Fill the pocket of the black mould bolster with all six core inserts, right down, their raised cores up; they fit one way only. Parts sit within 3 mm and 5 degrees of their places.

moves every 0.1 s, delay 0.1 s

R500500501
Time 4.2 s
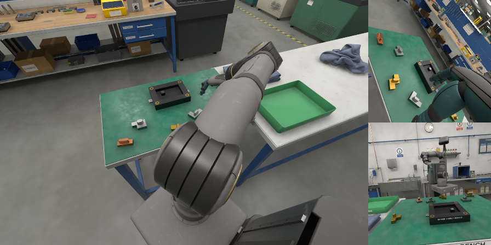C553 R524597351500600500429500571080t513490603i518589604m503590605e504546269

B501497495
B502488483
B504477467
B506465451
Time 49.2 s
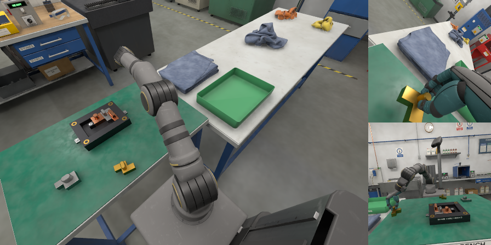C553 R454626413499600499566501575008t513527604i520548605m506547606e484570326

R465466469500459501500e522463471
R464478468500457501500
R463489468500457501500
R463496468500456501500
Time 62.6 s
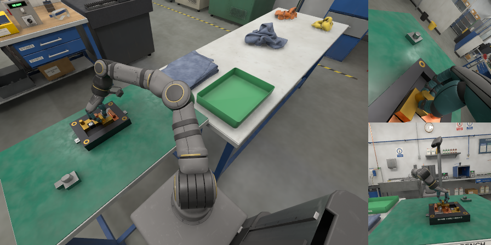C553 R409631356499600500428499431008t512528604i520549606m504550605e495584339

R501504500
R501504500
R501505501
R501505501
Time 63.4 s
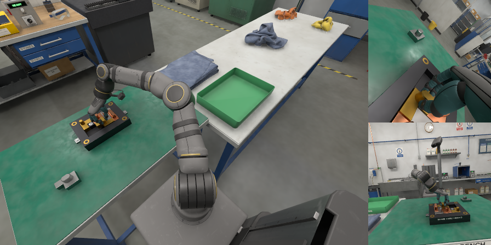C553 R410635356499600500428499431008t512528604i520549606m504550605e496586339

Rt501506499i499497499m500497499
Rt500499500i500501500m500501500
Rt500499500i500501500m500501500
Rt500498500i500502500m500502500
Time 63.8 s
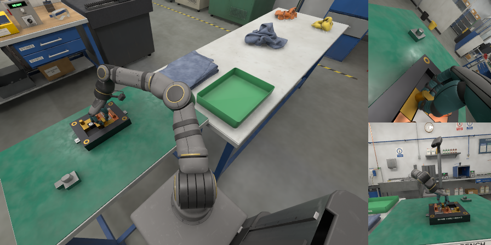C553 R410636356499600500428499431012t512527605i520551606m504551606e496586339

Rt500498500i500502500m500502500
Rt500495500i500506500m500505500
Rt501496500
Rm501503500
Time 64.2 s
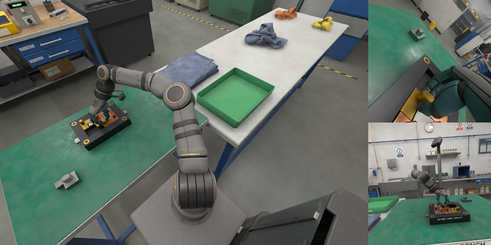C553 R410636356499600500428499431021t512523605i520556606m504556606e496586339

Ri500501500
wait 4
R500500500
hold
hold
R500492500
R500483499
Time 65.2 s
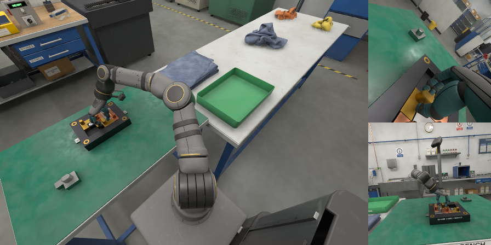C553 R410635356499600500428499431022t513522605i520557606m505557606e496586339

R499472496500497501500
R497466489501492501500t500498500i500501500m500502500
R494467475502482502500t500494500i500505500m500506500e487494495
R490472461502472502500t500495500
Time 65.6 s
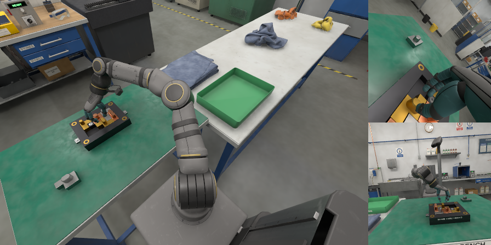C553 R409627354498600500432499427024t513521605i520558606m505558606e495583338

R488483451502464503500
R487491446502460503500
R487498444502458504500
R487499443501458504500
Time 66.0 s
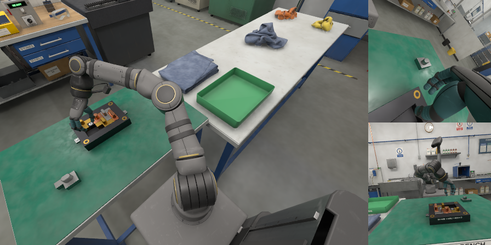C553 R405621338494600502467500406033t512517605i520562606m505563606e487582336

R486500443500458504500
R486501443499458504500
R486505444499458504500
R487511444499459505500
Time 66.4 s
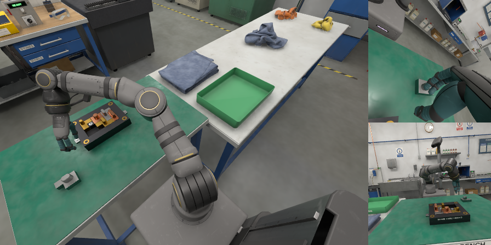C553 R400621318489599498517499402033t512517605i520562606m505563606e475584331

R487522446498460504500
R488530450498463504500
R491530462498472502500
R494522476499481502500e483516488
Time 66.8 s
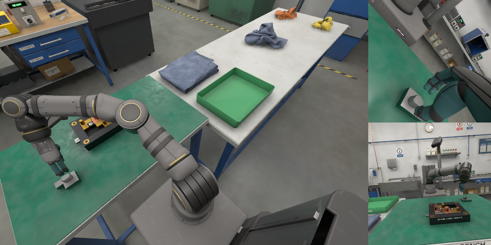C553 R395630298487599489563499423033t512517605i520562606m505563606e460590321

R498512489e491510495
hold
hold
hold
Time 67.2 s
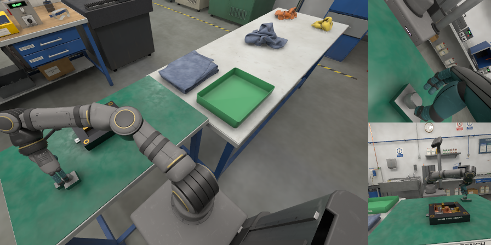C553 R395633295487598488569500428033t512517605i520562606m505563606e458593320

R500499501
hold
R500503501
R501511501
R501517501500499500500
R501520501
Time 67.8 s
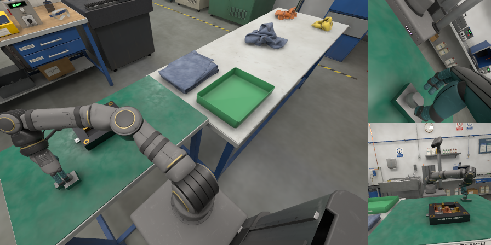C553 R395635295487598488569500428033t512517605i520562606m505563606e458593320

R500516501t500506500i500493500m500494500
hold
Rt500506500i500493500m500494500
Rt500505500i500493500m500494500
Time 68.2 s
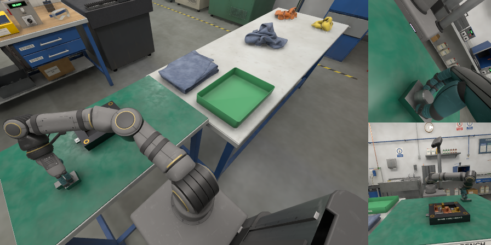C553 R394640295488598488570500428022t513522605i520556606m505557606e458595321

Rt500504500i500493500m500494500
Rt500504500i500498499m500494499
Rt500504499i499494498m500497499
Rt501515495i498490496m500493496
Rt502524490i498485495m499489494
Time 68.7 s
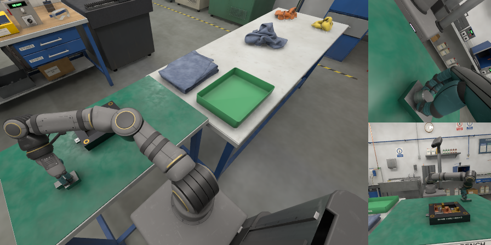C553 R394640295488598488570500428014t513525604i520552606m506552605e458595321

Rt503527489i498484494m499488494
hold
R501497500
R501491500i496484494
R501482500
R501469502500502500500
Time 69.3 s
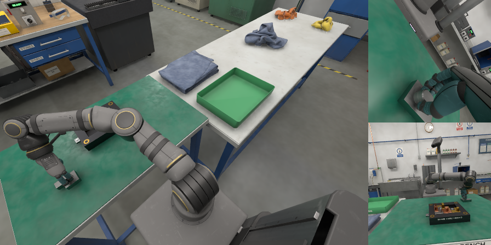C553 R395640295488598488570500428014t513525604i522552606m505552605e458595321

R502458503500505500500
R502453508500513500500
R503457513500523500500
R503468519500533501500
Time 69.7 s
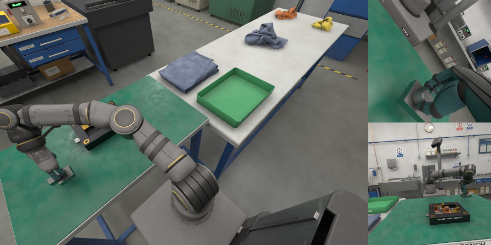C553 R395626296487598489563500422014t512525604i521551606m505552605e461588321

R504482523500539501500e538486528
R504492524499542501500e543488529
R504497524499543500500
R504498524499543500500
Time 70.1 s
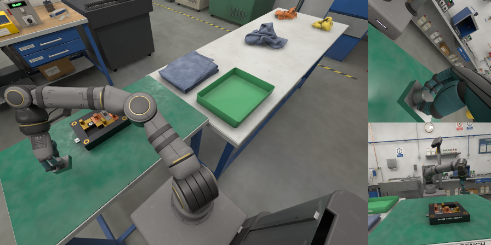C553 R395621303483598495528500404014t512525604i521551606m505552605e470585328

R504498524500543501500
R504498524500542501500t505527488
R503498524500542501500
R503498523499542501500
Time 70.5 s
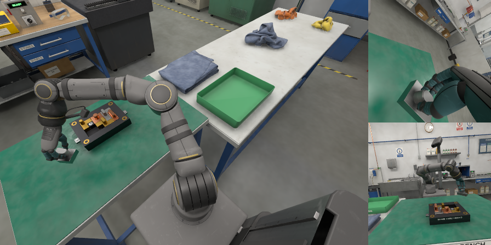C553 R396621312483598505472500404014t513525604i521551606m505552605e489576333

R503498524500543501500
R503498524500543501500e528471484
R503498524500542500500
R502498523500542501500
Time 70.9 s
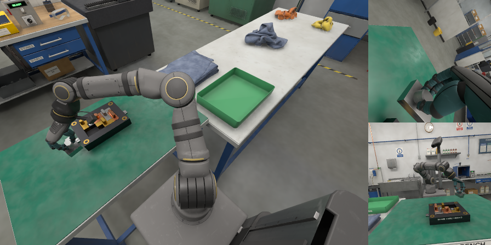C553 R397621321487598513428500431013t513526604i521552606m505552605e498567328

R502498524500542501500
R502498524501543500500
R502498524501542500500
R502498524501542500500
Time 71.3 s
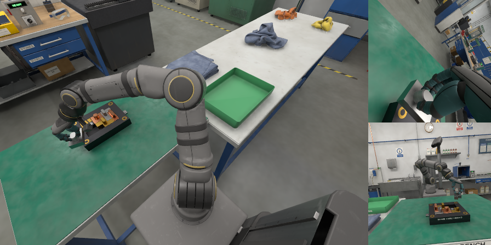C553 R398621329495598518403500474013t513526604i521552606m505552605e499555314

R502497524501542500500
R501496524501543500500
R501495524501543500500
R501499524501542501500
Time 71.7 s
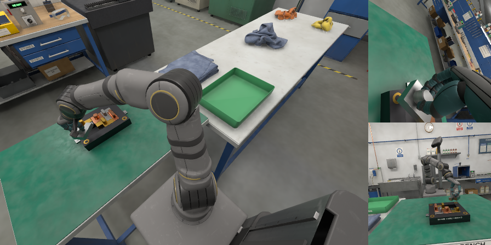C553 R398621337505598518403500524013t513526604i521552606m505552605e492550301

R501507524502541500500
R501515521502534500500
R501519515502525499500
R501515509501514500500
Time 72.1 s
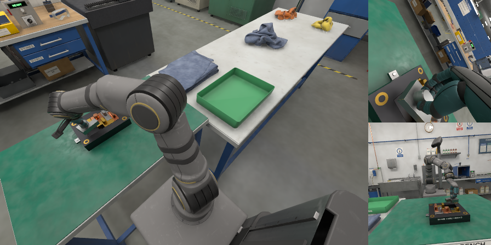C553 R399624344511598516421499561013t513526604i521552606m505552605e487551300

R501509504
hold
hold
hold
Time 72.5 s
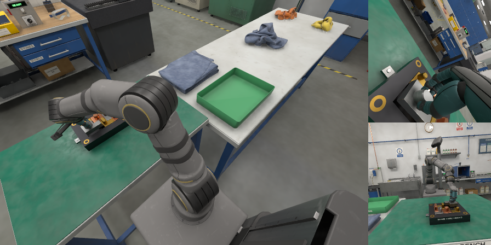C553 R399628346513598515429499571013t513526604i521552606m505552605e483553301

R501498500500501500500
R502499500501503500500
R503500500502506500500
R502501500
R502501500
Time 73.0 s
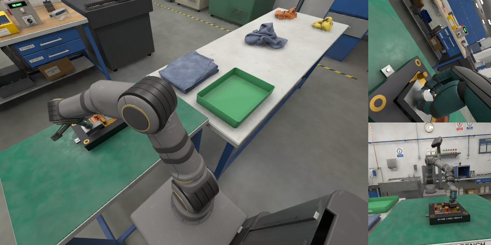C553 R400629346514598516432498574013t513526604i521552606m505552605e482553300

R501501501500501500500
R501501500t503526489i496483494m499489496
R500502500
R500502500
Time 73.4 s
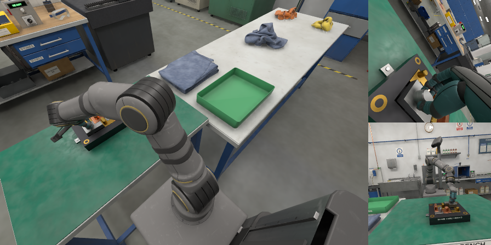C553 R400630346514598516434497575013t513526604i521552606m505552605e482553301

R500503500
R501503500
R501505500
R501506500
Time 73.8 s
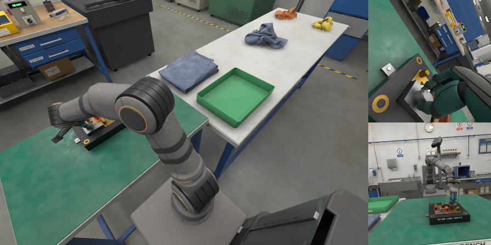C553 R400631346514598516433497575013t513526604i522552606m505552606e482553301

R501498500i495482492m500488494
hold
hold
Ri499484494m500489495
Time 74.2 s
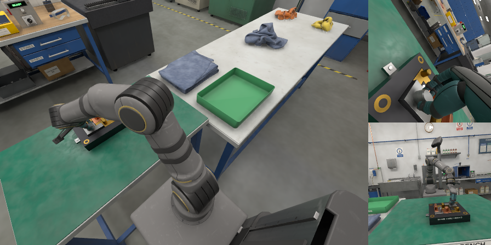C553 R400631346514598516433497575013t513526604i517552606m505552606e482553301

hold
hold
hold
R501499500500499500500
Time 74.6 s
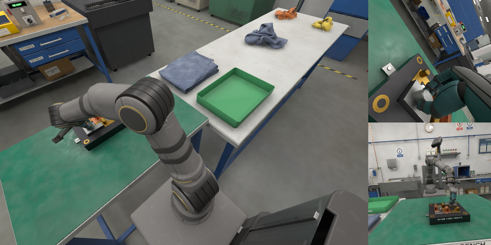C553 R400631346514598516433497575013t513525604i519552606m506552606e482553301

R501501499
R501502499
R501503499
R501504500501499500500
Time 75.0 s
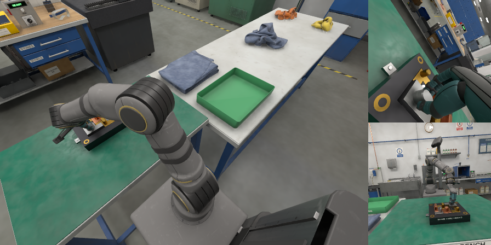C553 R400632346514598516433497574013t514526604i519552606m506552606e482553301

R501504500
R501504500t502526489
R501503499
R501503499
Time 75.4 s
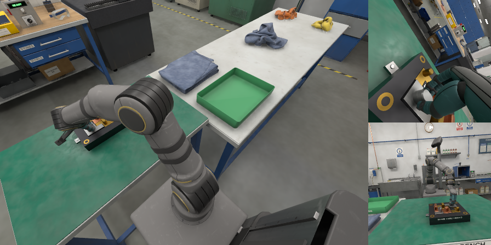C553 R400634346513598517432496573013t514526604i519552606m506552606e481554301

R501503500t501524490i499485494m499490495
Rt500511497i500493498m500496498
Rt500499500i499500500m500501500
Rt500499500i499501500
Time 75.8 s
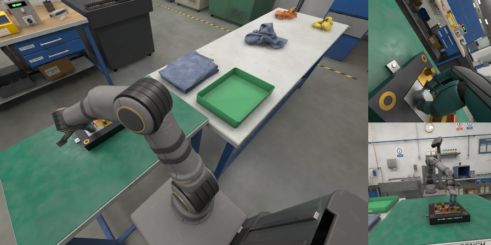C553 R400635346513598517432496573015t514525605i520552606m506552606e481554301

Rt500498500i499501500m500501500
Rt500498500i499502500m500502500
R500500500t500496500i499503500m500504500
Rt500495500i500508499m500507499
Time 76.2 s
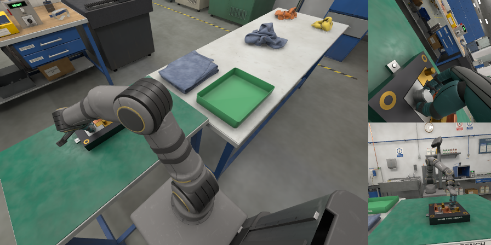C553 R400635346514598517432497573021t514522605i518556606m506555606e480554301

Rt499496500i501505499m500505499
hold
Ri501500500
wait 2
R501494500t500501500
